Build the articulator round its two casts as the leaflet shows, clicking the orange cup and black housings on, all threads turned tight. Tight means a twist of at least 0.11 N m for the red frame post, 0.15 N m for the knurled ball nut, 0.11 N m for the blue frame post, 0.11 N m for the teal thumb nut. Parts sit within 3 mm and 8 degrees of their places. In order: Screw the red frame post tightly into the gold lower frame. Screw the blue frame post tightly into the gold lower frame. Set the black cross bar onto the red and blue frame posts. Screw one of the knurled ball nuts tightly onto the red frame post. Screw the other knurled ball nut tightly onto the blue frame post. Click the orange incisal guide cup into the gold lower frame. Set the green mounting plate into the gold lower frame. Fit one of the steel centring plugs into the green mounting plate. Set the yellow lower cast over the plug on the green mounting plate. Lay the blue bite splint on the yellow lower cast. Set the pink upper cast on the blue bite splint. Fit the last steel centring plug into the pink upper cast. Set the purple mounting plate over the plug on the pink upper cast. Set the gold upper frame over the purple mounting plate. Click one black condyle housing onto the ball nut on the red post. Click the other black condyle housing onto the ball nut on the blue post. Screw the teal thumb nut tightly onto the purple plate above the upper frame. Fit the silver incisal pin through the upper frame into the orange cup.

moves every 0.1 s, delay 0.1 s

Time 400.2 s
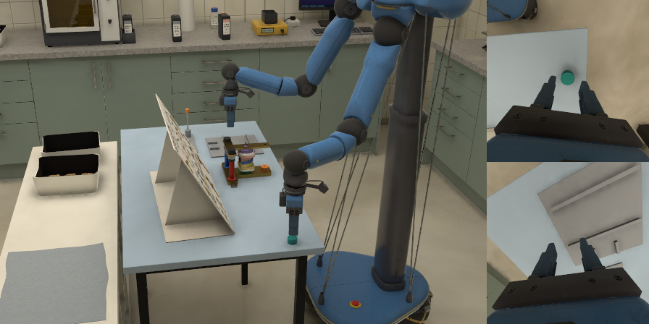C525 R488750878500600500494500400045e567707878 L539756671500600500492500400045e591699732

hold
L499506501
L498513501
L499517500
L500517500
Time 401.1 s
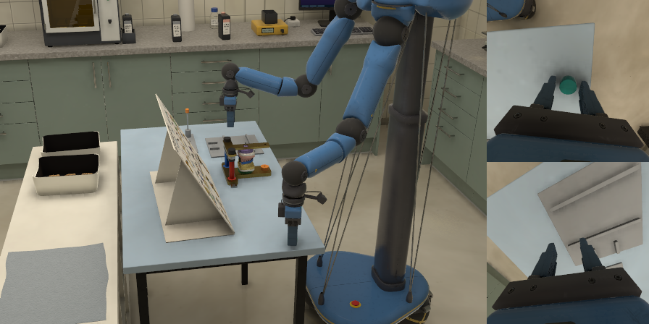C525 R488750878500600500494500400045e567707878 L539766671500600500492500400045e590699731

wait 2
L501500500500500500460
L501500500500500500460
L500499500500500500460
L500499500
hold
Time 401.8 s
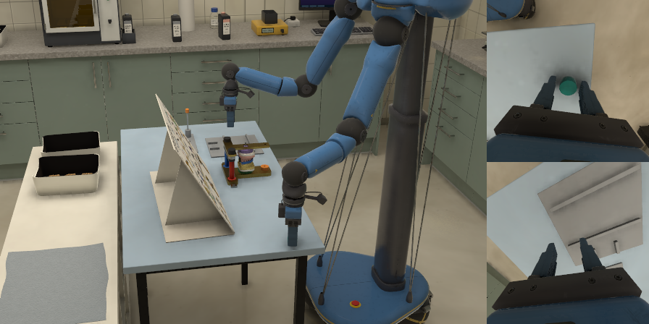C525 R488750878500600500494500400045e567707878 L539766671500600500492500400042e590699732

L500500500500500500465
hold
hold
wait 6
L500491500
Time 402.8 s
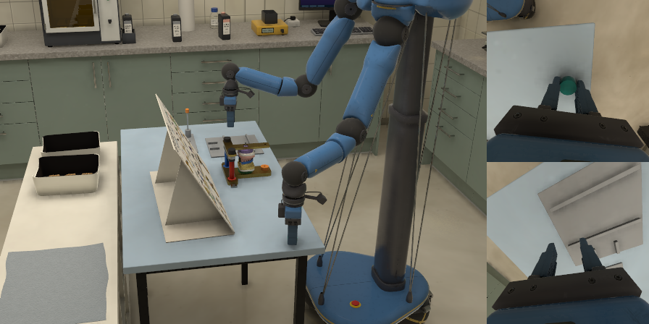C525 R488750878500600500494500400045e567707878 L539766671500600500492500400031e590699731

L500482501
L497480506500498500500
L493482512500496500500
L487486520500494500500
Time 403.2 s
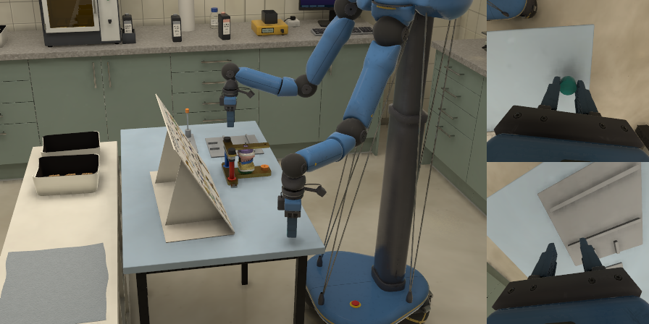C525 R488750878500600500494500400045e567707878 L537758673500600499495499400031e590700733

L482490529501491500500
L477492537501488500500
L473492542500487500500
L471491545500486500500
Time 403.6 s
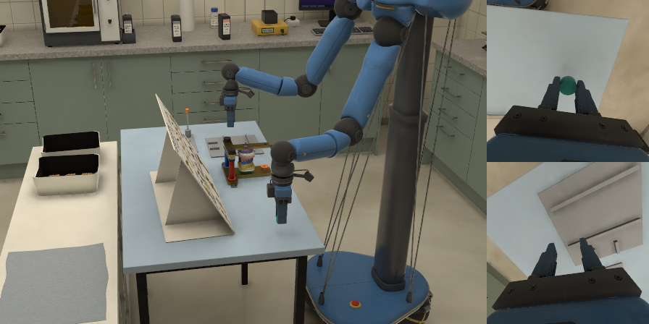C525 R488750878500600500494500400045e567707878 L527754689500600500512500401031e588702741

L472491546500486500500
L473492543500487500500
L475493540501487500500
L478493534501489501500
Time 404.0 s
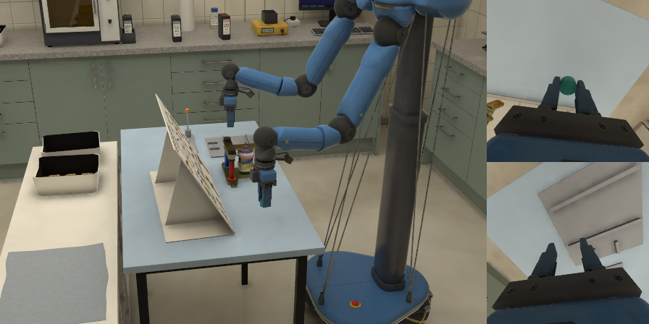C525 R488750878500600500494500400045e567707878 L516751709501600500533499406031e584703748

L482494528500491501500
L487496520500494500500
L491497514501496500500
L495498508
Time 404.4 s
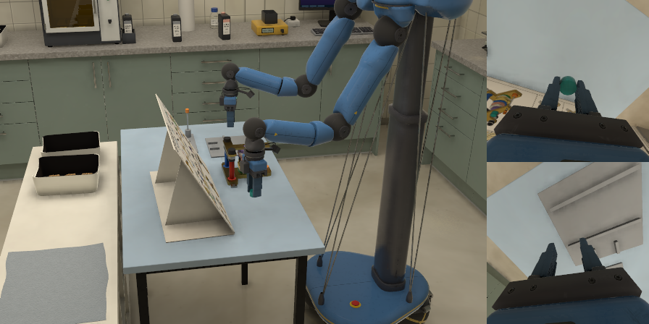C525 R488750878500600500494500400045e567707878 L509749718500600500542500409031e581702751

L499499502500499500500
L500500500
hold
hold
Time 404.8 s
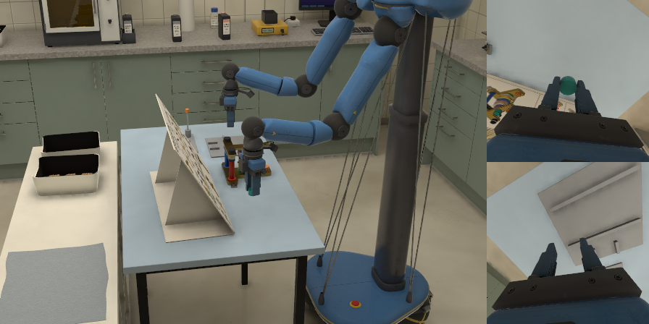C525 R488750878500600500494500400045e567707878 L509749719500600500543500410031e580702752

B499496503
B496488507
L501499501 B493480512
B490473517
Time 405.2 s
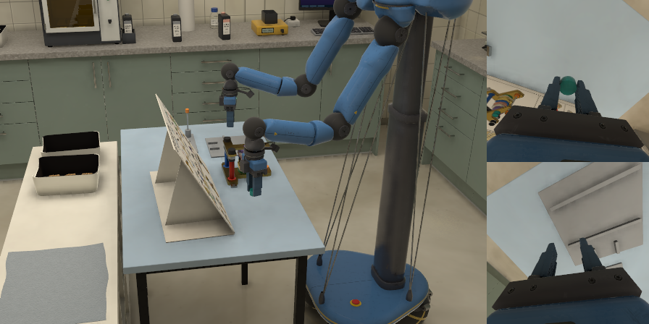C525 R488750879500600500497500400045e566707881 L512749720501600500545500411031e583702755

B488466521
B486460524
B485457526
B484454528
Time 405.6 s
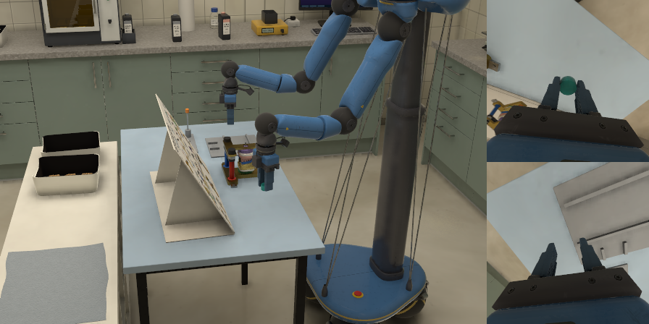C525 R487750887500600500504500400045e565707894 L523749731500600500551500414031e591702770

B483452530
B483452530
B484454529
B485457527
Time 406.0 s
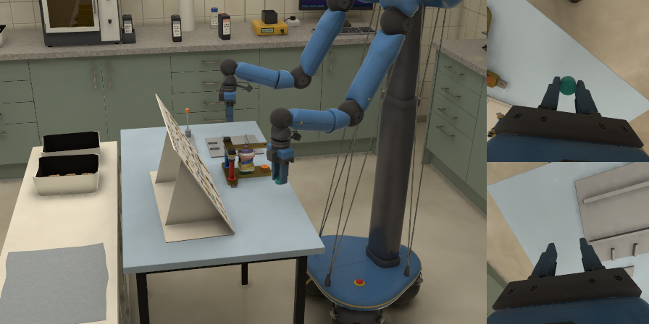C525 R486750895500600500513500401045e563707910 L536749743500600500559500419031e600702788

B486461524
B488466521
B491473517
B493480512
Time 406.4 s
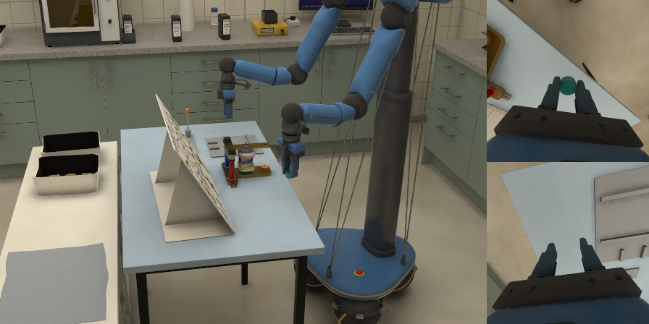C525 R484750901500600500519500402045e561707919 L543749752500600500564500423031e604702800

B495488507
hold
hold
hold
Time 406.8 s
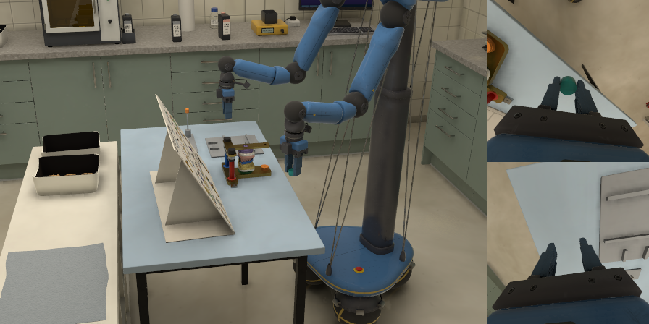C525 R484750903500600500521500402045e560707923 L545749755500600500565500424031e606702805

hold
hold
hold
L495496506500498500500
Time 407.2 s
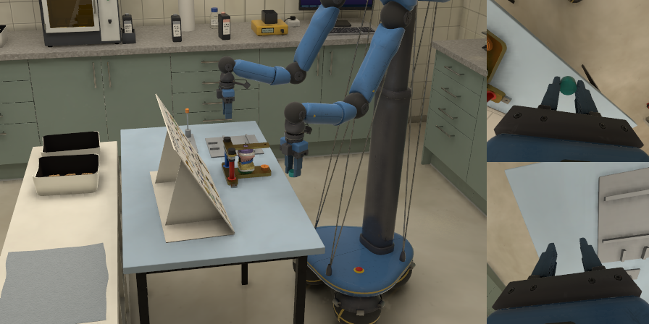C525 R484750903500600500521500402045e560707923 L545749755500600500565500424031e606702805

L488493511500496500500
L482490516500494500500
L477488520500492500500
L471485526500490500500
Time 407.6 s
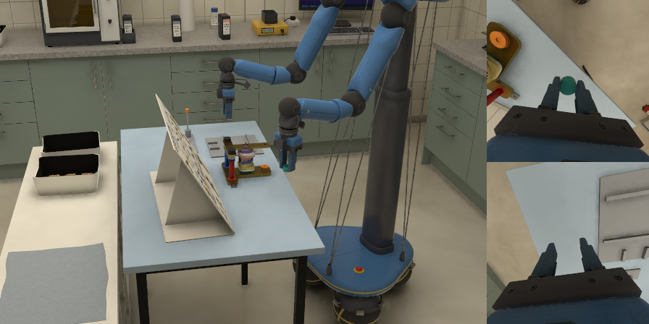C525 R484750903500600500521500402045e560707923 L538745762500600500572500431031e602701807

L467483530500488500500
L465481532500488500500
L466481532500488500500
L466481531500488501500
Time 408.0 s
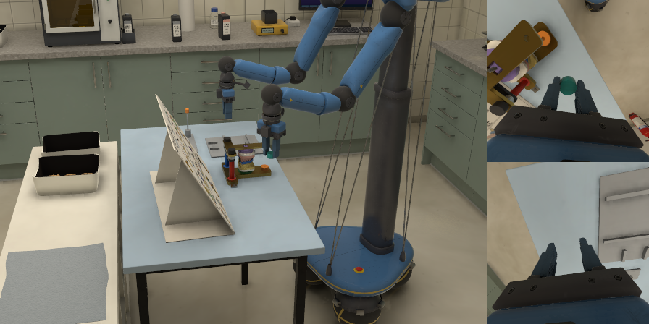C525 R484750903500600500521500402045e560707923 L523737776501600499584499445031e592696810

L467482530501488501500
L470485528501489501500
L473488525500490500500
L478492520500492500500
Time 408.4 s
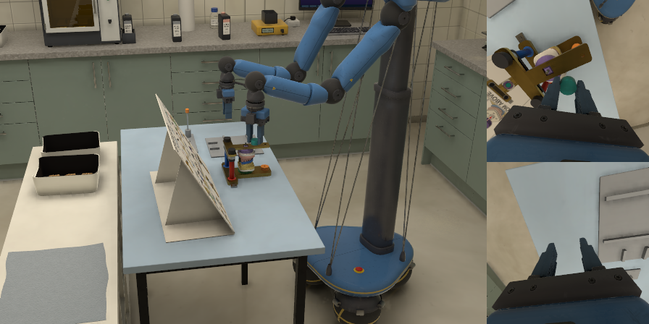C525 R484750903500600500521500402045e560707923 L509730788501600500592499460031e582689814

L483496516500494501500
L489502510500496501500
L495505505
L499504501
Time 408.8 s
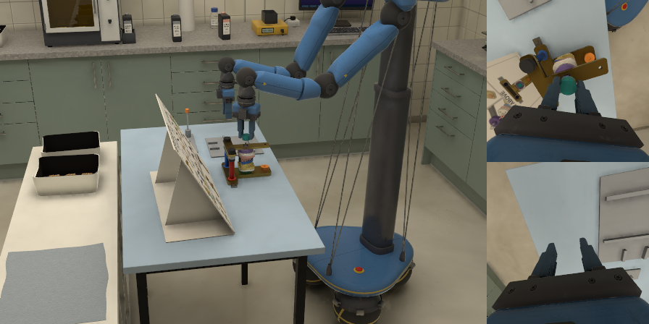C525 R484750903500600500521500402045e560707923 L504730793500600500594500466031e579686816

L500502500
hold
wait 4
L500499499
hold
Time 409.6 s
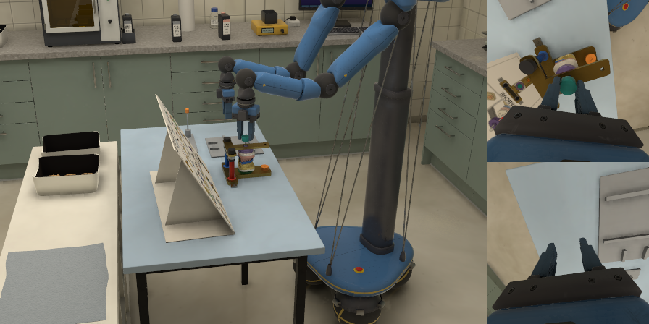C525 R484750903500600500521500402045e560707923 L503731793500600500594500466031e579686816

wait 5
L501500500
L501501500
L501502499
L500504499
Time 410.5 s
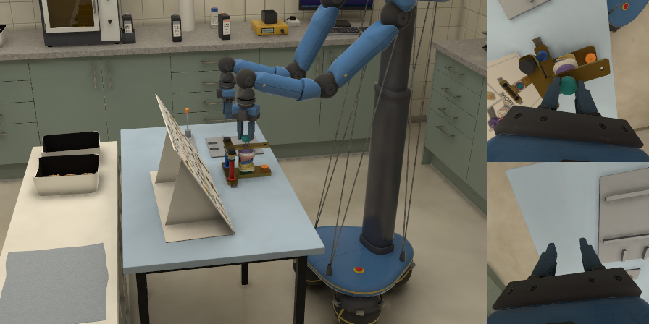C525 R484750903500600500521500402045e560707923 L504732793500600500594500466031e579686816

L500505500
L500505500
L501505500
L501505500
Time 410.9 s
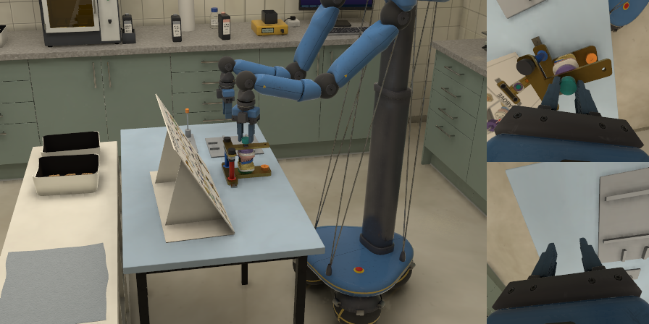C525 R484750903500600500521500402045e560707923 L503734793500600500594500466031e579687816

L501505501
L500504501
hold
hold
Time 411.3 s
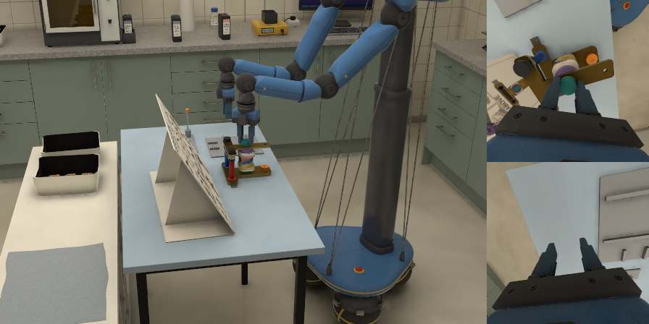C525 R484750903500600500521500402045e560707923 L503735793500600500594500466031e579687816

hold
L500503500500523500500
L500504500500547500500
L501505500500555500500
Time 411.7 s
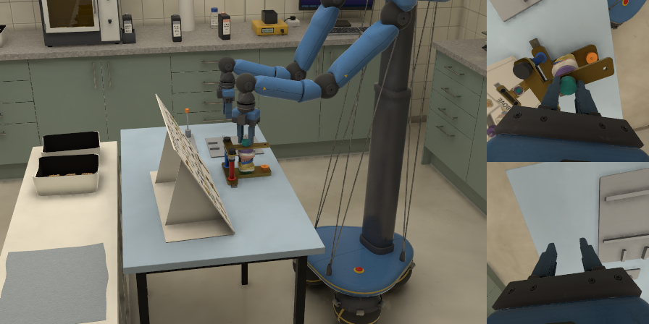C525 R484750903500600500521500402045e560707923 L503735793500600500583500444031e579687816

L501505501500555500500
L500505501500556499500
L500505501500556499500
L501505500500556500500
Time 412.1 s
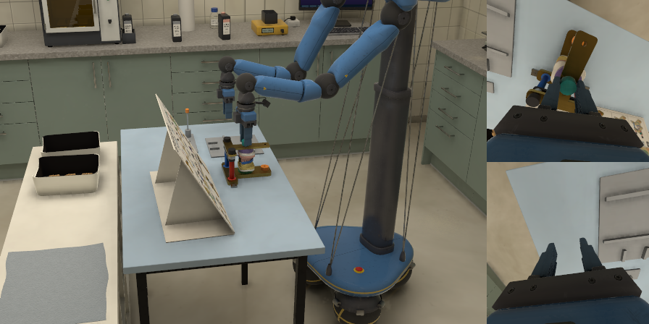C525 R484750903500600500521500402045e560707923 L503735793500600500513500401031e579686816

L501505500500556500500
L501505500500555499500
L501505501500555499500
L501505500500556499500
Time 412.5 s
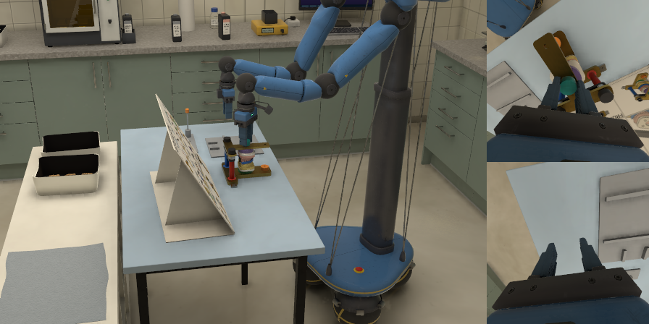C525 R484750903500600500521500402045e560707923 L503735793500600500435500424031e579687816

L501505500500556499500
L501505500500556500500
L501505500500556500500
L501505500500556499500
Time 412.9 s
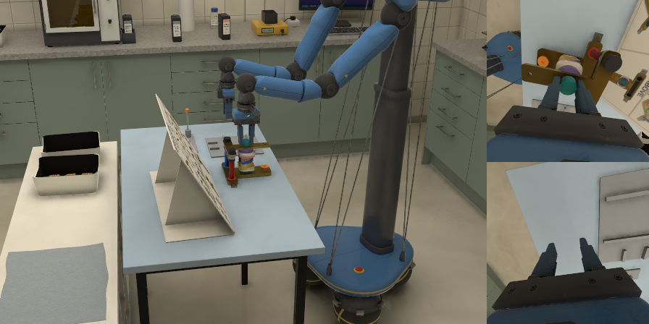C525 R484750903500600500521500402045e560707923 L504735793499600500400499499031e579687816

L501505500500556499500
L501505500500555500500
L501505500500552500500
L501505500500532500500
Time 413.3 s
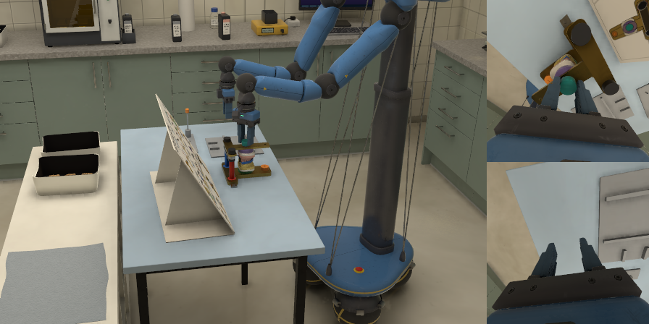C525 R484750903500600500521500402045e560707923 L504735793499600500433499574031e579687816

L501505500500511500500
hold
hold
L500500500
